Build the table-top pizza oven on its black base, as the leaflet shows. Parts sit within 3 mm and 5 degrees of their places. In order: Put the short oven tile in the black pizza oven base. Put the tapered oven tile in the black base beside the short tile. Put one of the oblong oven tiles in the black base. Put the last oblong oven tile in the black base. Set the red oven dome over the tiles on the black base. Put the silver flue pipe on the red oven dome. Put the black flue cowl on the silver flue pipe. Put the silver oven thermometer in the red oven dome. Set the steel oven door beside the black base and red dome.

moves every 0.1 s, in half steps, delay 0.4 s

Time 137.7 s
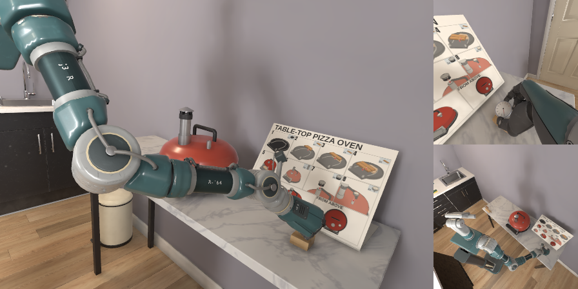C516 R571594395530575559589501455020t515523624i514572625m506544567r490540559l479540554e459542343

R497500500t502520495i504479494m500501499
Rt502519495r500501499
R494496503t502523494i503476493r500502499
R483488517t502525493i503475492e497502500
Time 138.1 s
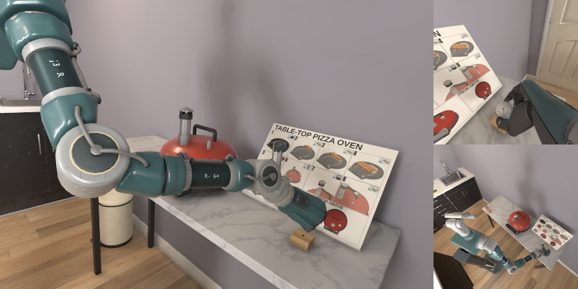C516 R569589392530575559589501455021t515522624i514572625m506544563r490541557l478541551e458541340

R469480534t503528492i504472491e486512506
R452470554i504472491e475522517
R441464568e469528525
R436462575499502499500t503529491e467528530
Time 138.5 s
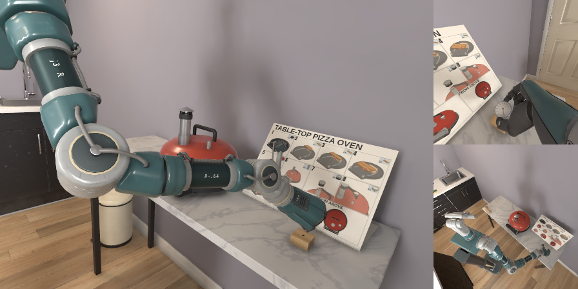C516 R569589393530575559589501455022t515522624i515572625m506545563r490543556l478542551e457541340

R435462576e472528534
R436460575501500499500e475526537
R435460576501500499500t503527492i503473491e476522538
R435460576e477520542
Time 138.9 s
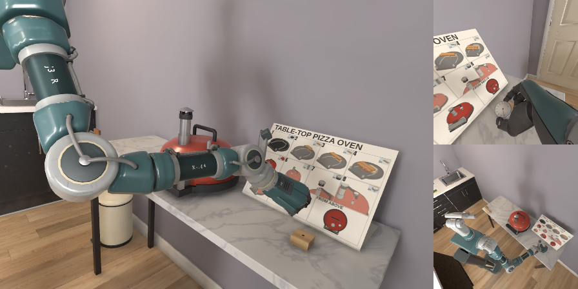C516 R558583405530575559589500454021t515522624i516571625m506545563r490543556l478542551e450547344

R435460576e482518547
R435460576501502499500t502526492i504475492e482516550
R434460575
R434460575t502525493i504476493
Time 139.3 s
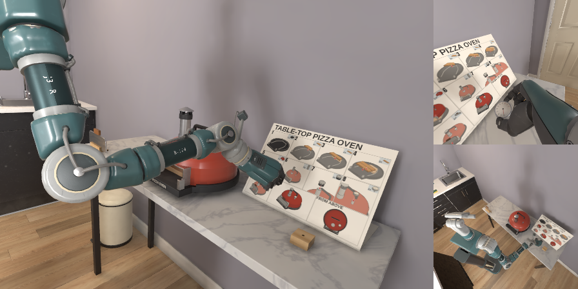C516 R547575420531575559589499454021t515522624i515572625m506545563r490543556l478542551e445552351

R435460574
R436460575e489508559
R435460576501500499500e504500549
R434460575501502499500e516496544
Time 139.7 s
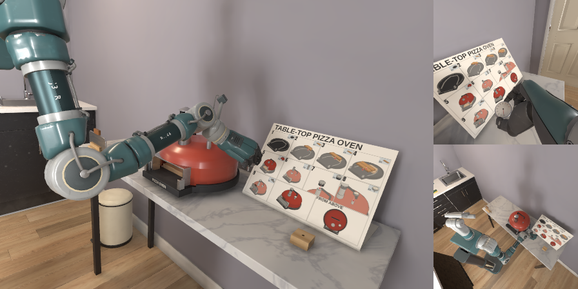C516 R531566439533574559588499452021t515522624i514572625m506545563r490543556l478542551e438556365

R435458574e523492545
R436460572e521490549
R439464569e521486549
R449480557500500500500e521488535
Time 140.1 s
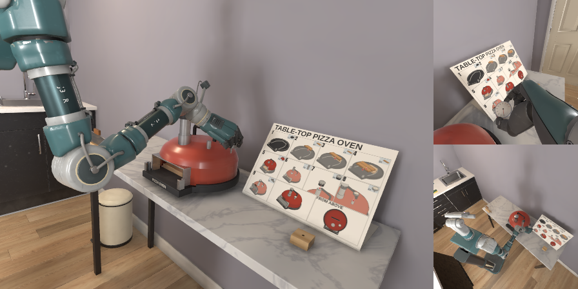C516 R517557455534574559588498452021t515522624i514572625m506545563r490543556l478542551e438557376

R465498538e511492523
R482516518e499500504
R493526504e493504493
R497518497e497504492
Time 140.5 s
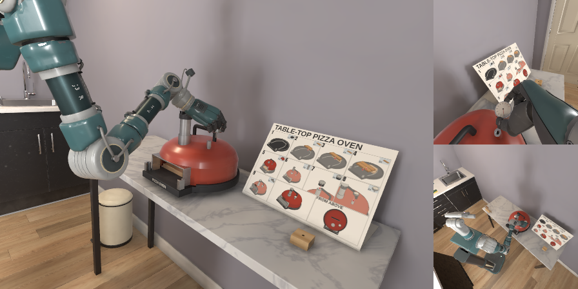C516 R504549471534573559587498451021t515522624i514572625m506545563r490543556l478542551e442555386

R497506497
hold
hold
R496506499501500499500
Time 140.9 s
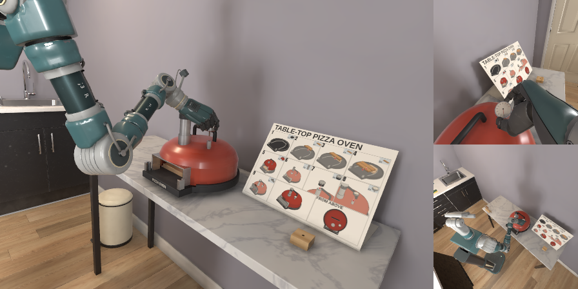C516 R501553475534573558587498451021t515522624i514572625m506545563r490543556l478542551e442555386

R496514496501500496500
R496516496
R497512497
R497516500
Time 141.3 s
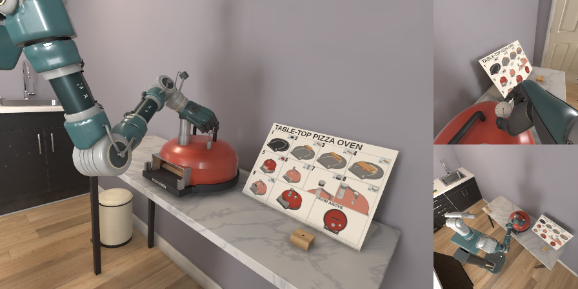C516 R501554475535573559587498451021t515522624i514572625m506545563r490543556l478542551e441555386

R497520500
R496522499
R497518497
R497510500
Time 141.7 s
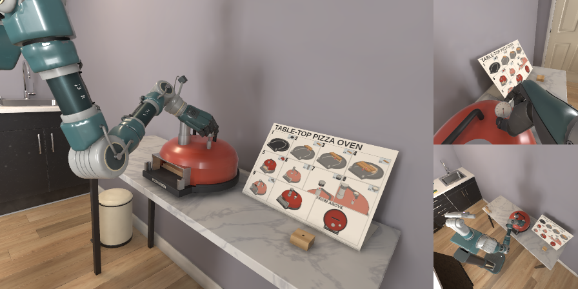C516 R501557474536572559587497451021t515522624i514572625m506545563r490543556l478542551e441556384

Rt501524493
hold
hold
Rt500513497i502487497
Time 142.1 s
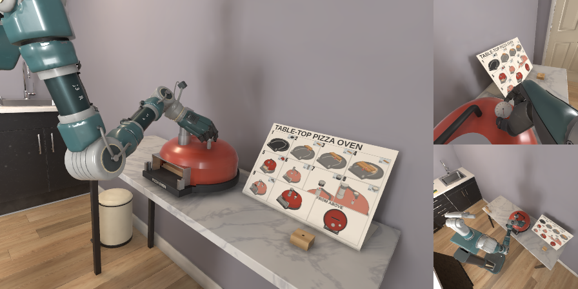C516 R501561474536572559587497451021t515522624i515572625m506545563r490543556l478542551e439556383

Rt501500500i500499500
Rt500499500i500501500
Rt500498500i500501500
Rt500498500i500501500
Rt500498500i500502500
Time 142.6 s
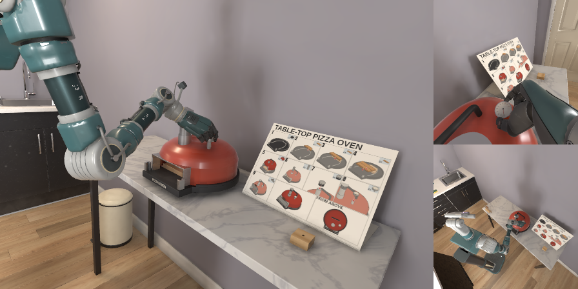C516 R501561474536572559587497451023t515521624i515573625m506545563r490543556l478542551e439556383

R497498497t500492500i500509500m500499504r500498504l501498502
Rt499491500i500510500m500499506r500499503l501497503
Ri500506500m500500506r500498507l500498505
Rt500497500m500500506r500500504
Rm500500505r500500504l500500503
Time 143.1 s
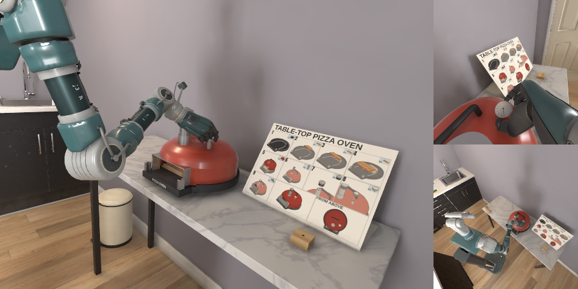C516 R501562474536572559587497451027t516518624i515575625m506545563r490543556l478542551e439556383

Rm500499504r500500502
Rr500500502l501500502
Rm500500501
Rm500500501r500500502l500500502
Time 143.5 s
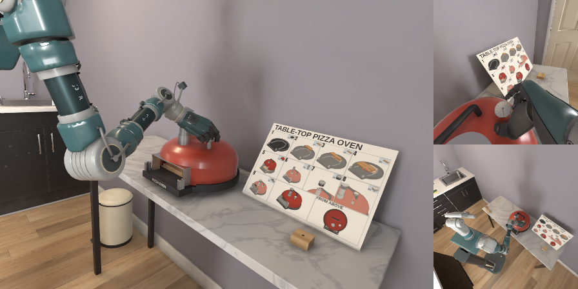C516 R501561474536572559587497451038t515510624i515583625m506544571r490541562l478539556e439556383

Rr500499501
R493492493r500499501l500500501
R487478482
R480464472e503500483
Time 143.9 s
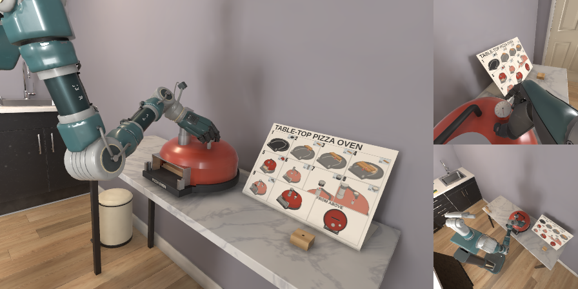C516 R501561474536572559587497451038t515510624i515583625m506543574r490541565l479539558e439556383

R477458466e504500482
R477454466e503500486
R477448466
R482454473
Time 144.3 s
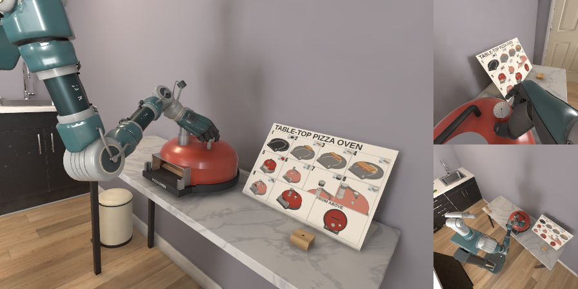C516 R500560472536572559587497451038t515510624i515583625m506543574r490540566l478539559e439556382

R490476487
hold
hold
hold
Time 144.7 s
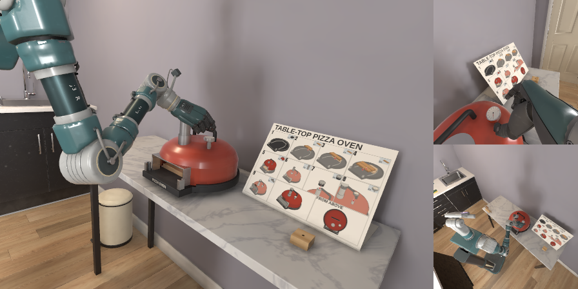C516 R496548464536572559587497451038t515510624i515583625m506543574r490540566l478539559e439557378

R477502492t500494500i501506500
R453508482t500492500i501508500
R432514475500498500500i500507500
R418518472e479504453
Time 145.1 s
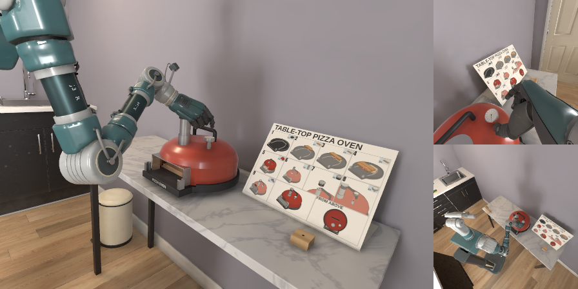C516 R495547464536572559587497451038t515510624i515583625m506543574r490540566l478539559e439557378

R408524476501498501500e491500449
R409530483503498500500e477502460
R419532501e463506480
R431532516501496501500e465506499
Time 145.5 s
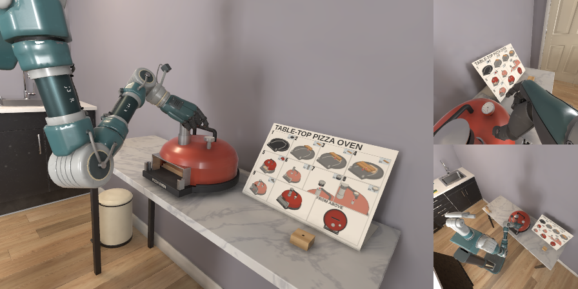C516 R487549461535572559587497452048t515503624i515590625m506543574r490540566l478539559e434558374

R451526521e476504504
R470518518
R487508510
hold
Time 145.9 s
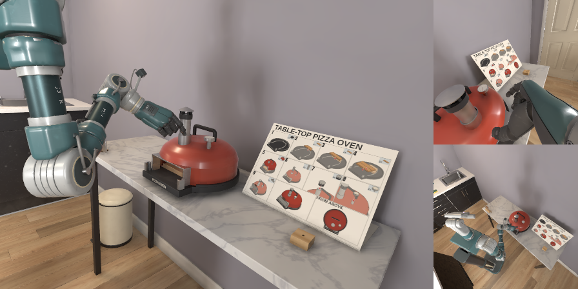C516 R469554457535571561588498453050t515502624i515591625m506543574r490540566l478539559e429559366

hold
hold
B501504499
B502509497
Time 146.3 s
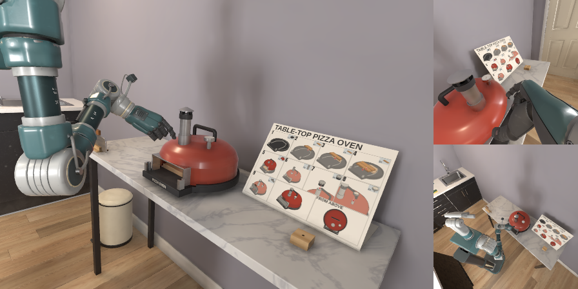C516 R461559461533572561589498454050t515502624i515591625m506543574r490540566l478539559e425559368

B504516495
B506523493
B508530491
B510536488
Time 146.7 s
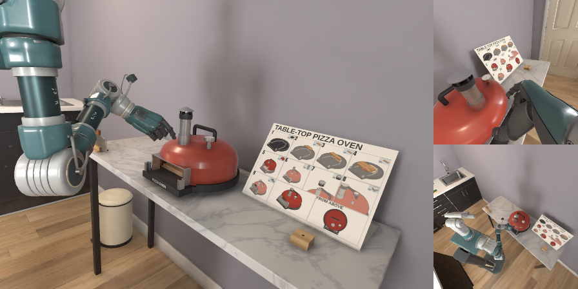C516 R461559461533572561589499454050t515502624i515591625m506543574r490540566l478539559e424559368

B511542486
B513546485
B514551484
B515555482
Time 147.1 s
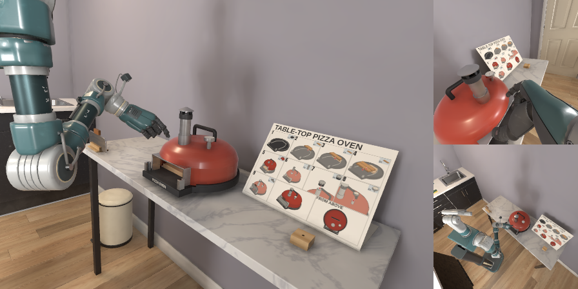C516 R453559467535572560587498451050t515502624i515591625m506543574r490540566l478539559e413559375

B516559481
B517562480
B518564479
B518566478
